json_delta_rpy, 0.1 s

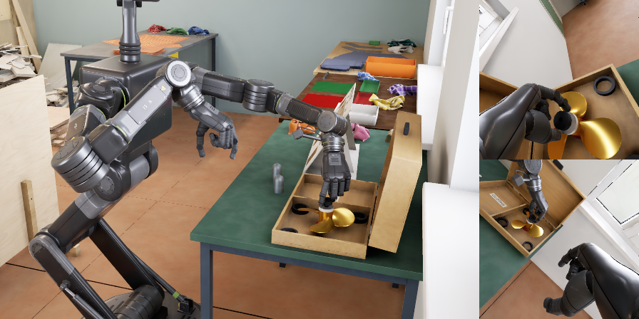R 392 -238 1081, 0 0 -100, 97 23 0, 41, tips 15 8 124, 15 85 126, 6 43 74, -10 40 66, -21 39 60. L 643 -24 901, 0 1 -100, -34 94 1, 10, tips -4 -29 124, 34 -63 125, 6 -45 69, -10 -42 62, -21 -41 56. Base. Camera 875 -1418 1556, -32 88 -36, 94 34 2

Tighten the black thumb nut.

{"left": {"grip": 0.22, "thumb": {"thumb_x": 7.4, "thumb_y": 3.2, "thumb_z": -0.1}, "index": {"index_x": -7.3, "index_y": -2.8, "index_z": -0.1}}}
